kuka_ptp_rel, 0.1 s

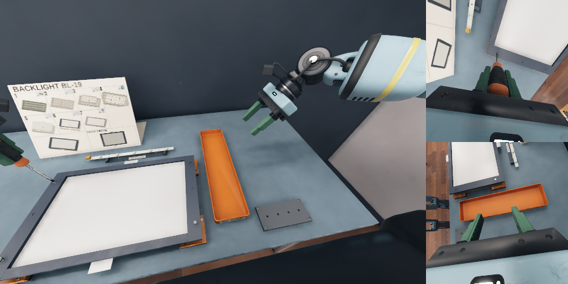R joints 141 53 -116 97 -41 60 118, 516 -196 216, 1 64 -76, 100 0 1, 62. L joints 126 65 -91 81 94 -99 -69, 523 483 195, 1 -1 -100, -100 -9 -1, 29. Torso joints 430. Base. Head -10 45. Camera 181 -15 493, 70 -13 -70, -18 -98 0

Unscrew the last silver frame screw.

R: PTP_REL {A1 0.06, A2 0.01, A3 0.00, A4 0.07, A5 -0.02, A6 -0.01, A7 0.07}
L: PTP_REL {A1 -0.41, A2 0.20, A3 0.68, A4 0.35, A5 -0.11, A6 -0.32, A7 12.43}
L: GRIP(0.0)
